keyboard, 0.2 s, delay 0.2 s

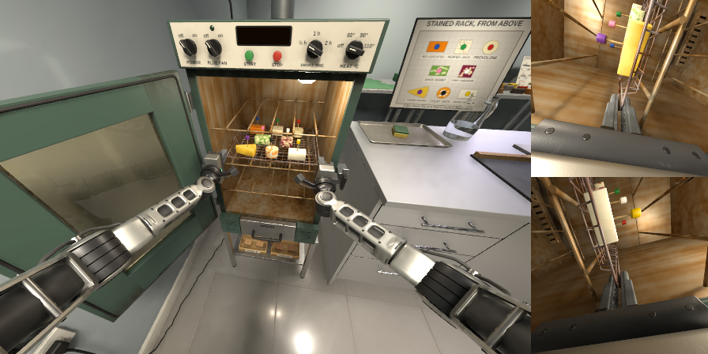R 210 387 553, 15 -3 99, 0 -100 -3, 7. L -166 388 610, 15 0 99, 0 100 -1, 7. Base. Head 0 40. Camera 454, 0 64 77, 100 0 0

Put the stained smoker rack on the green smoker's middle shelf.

R> d1 f2 w5 k6 j1 z15 L> f2 w4 k3 j1 z15
